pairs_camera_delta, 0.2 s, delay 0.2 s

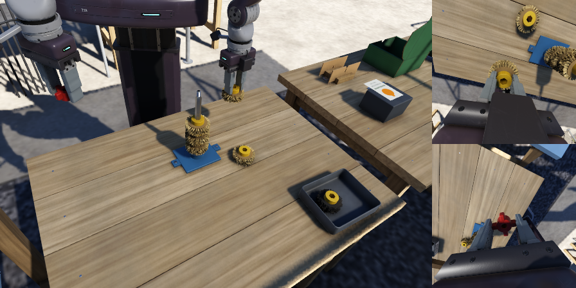R -318 -113 592, -7 70 71, -90 -35 26, 49. L 55 -175 862, -6 71 70, -80 39 -46, 33. Base. Camera 1414, 7 -70 -71

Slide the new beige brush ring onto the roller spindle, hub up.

R: position x=+0 y=+0 z=+0 rotation rx=+0.0 ry=+0.1 rz=-0.1 grip=-9 | L: position x=+7 y=-28 z=-93 rotation rx=+0.1 ry=+0.9 rz=+1.7 grip=-9 | base forward=+0 left=+0 turn_left=+0.0
